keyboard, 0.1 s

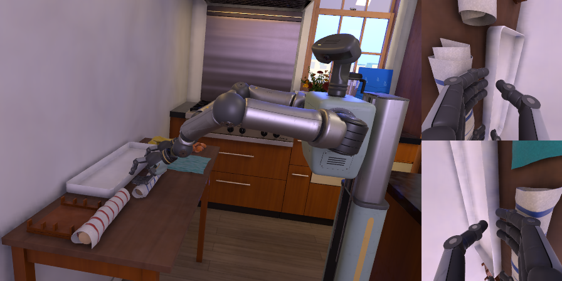R -244 483 1302, -78 61 11, 60 79 -8, 14, tips 0 -16 145, 23 16 147, 0 15 146, -23 15 147. L -262 481 1130, -79 60 11, -60 -80 8, 13, tips 0 17 145, 23 -14 146, 0 -14 146, -23 -14 146. Base. Camera 545, 2 27 96, 100 -8 0

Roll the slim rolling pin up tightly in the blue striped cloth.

R> a4 w1 z2 L> a4 j1 z3
